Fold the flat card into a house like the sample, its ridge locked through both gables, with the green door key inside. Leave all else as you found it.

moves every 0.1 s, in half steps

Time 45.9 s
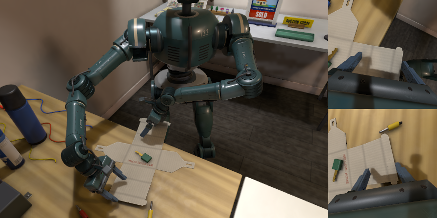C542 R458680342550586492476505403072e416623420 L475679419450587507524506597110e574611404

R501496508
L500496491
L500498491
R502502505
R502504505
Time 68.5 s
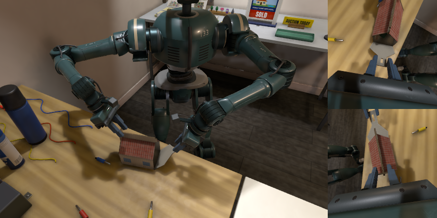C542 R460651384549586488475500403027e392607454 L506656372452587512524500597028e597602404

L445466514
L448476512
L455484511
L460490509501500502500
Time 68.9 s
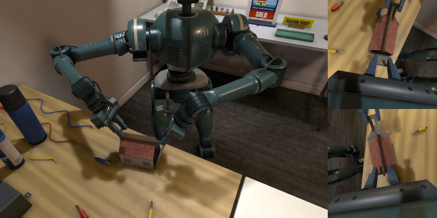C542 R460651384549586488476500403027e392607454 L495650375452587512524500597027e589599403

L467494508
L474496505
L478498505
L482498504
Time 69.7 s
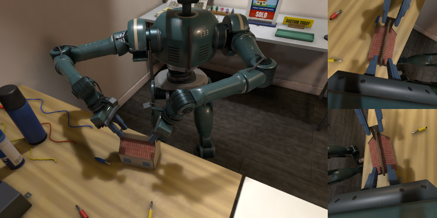C542 R460651384549586488475500403027e392607454 L486649377452587512524500597027e581599402

L492500501
L495500502
hold
hold
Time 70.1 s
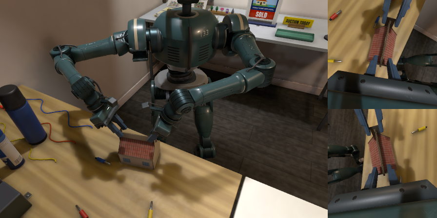C542 R459651384549587488475500403027e392607454 L485649377452587512524500597027e580599402

R504500500499500498523 L496500502500500500523
hold
hold
hold
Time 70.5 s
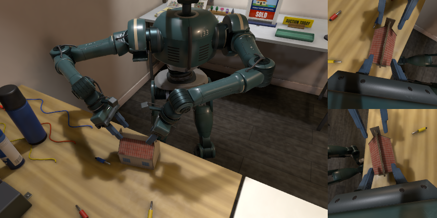C542 R460651384549586487475500403050e392607454 L485649377452587512524500597049e579599402

hold
hold
R496492500 L502492499
R492478501 L508478499
R480464505 L522464495e518472501
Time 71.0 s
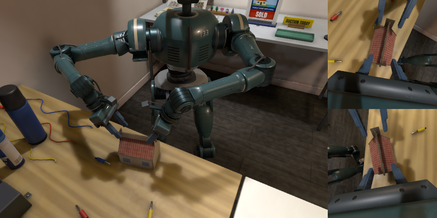C542 R459648384549586488475500403050e392606455 L485647377452587512524500597050e580598402

R465454509 L537456490e531472501
R451454513 L550454489e543480503
R443456515 L555456486e546478506
R451466513 L550466489e540482506
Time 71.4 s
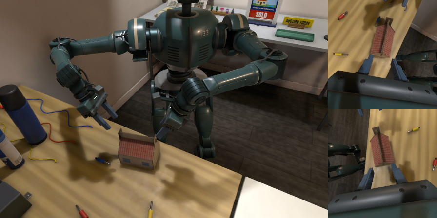C542 R449639387549586487475500403050e390601461 L496637375452587512524500597050e589592403

R467478510 L533478492
R482490504 L517490494
R492496501 L505496498
hold
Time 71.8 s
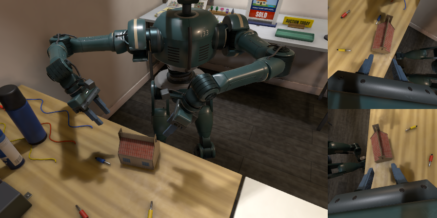C542 R444635388549586487475500403050e390599464 L500634374452587512524500597050e593591404

L500500500
hold
hold
hold
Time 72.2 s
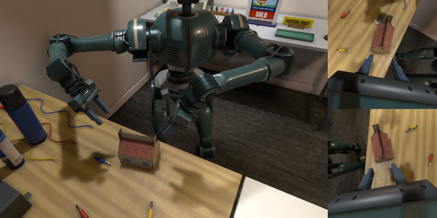C542 R444635388549586487475500403050e390599464 L500634373452587512524500597050e593591404

hold
hold
hold
hold
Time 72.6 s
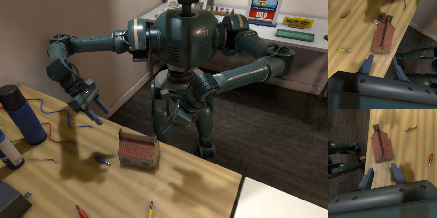C542 R444635388549586487475500403050e390599464 L500634373452587512524500597050e593591404

done
